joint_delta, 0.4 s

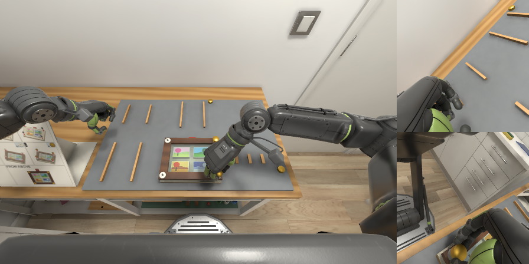R joints 72 44 -86 123 99 -66 -46, 280 -68 87, 0 -7 -100, -50 86 -6, 18, tips 15 29 124, 24 61 125, 7 63 125, -10 42 56, -22 42 51. L joints 79 83 -85 121 68 -52 30, 439 327 135, -1 0 -100, -97 25 1, 14, tips 17 -26 106, 17 -67 108, 6 -44 74, -10 -40 66, -21 -39 60. Torso joints 430. Base. Head 0 54. Camera 95 1 570, 59 0 -81, 0 -100 0

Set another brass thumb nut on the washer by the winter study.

R493499496497492504497485t502515496i499493498m500493497r499500501l501499501 L500500500500500500500501t500500500i500500500m500500500r500500500l500500500 B500500500 E501500
